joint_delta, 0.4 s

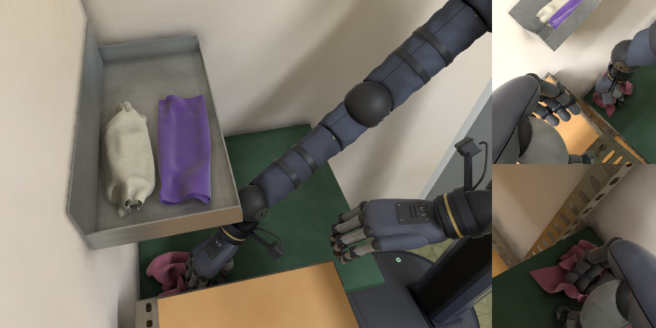R joints 44 -2 -35 32 28 -29 -3, 694 -47 18, 9 7 -99, 93 35 11, 27, tips 15 27 124, 21 69 125, 4 69 125, -13 68 122, -28 70 109. L joints 78 45 -96 134 24 -69 78, 464 65 291, 23 -10 -97, -89 38 -25, 46, tips 15 -16 124, 21 -77 126, 4 -78 126, -13 -78 122, -28 -80 110. Torso joints 917. Camera 713 286 818, -18 -62 -76, -96 28 -1

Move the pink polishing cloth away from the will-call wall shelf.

R510493501476509507488489t500505500i500493501m500494500r500494500l500495500 L500499500499501500500501t500500500i500500500m500500500r500500500l500501500
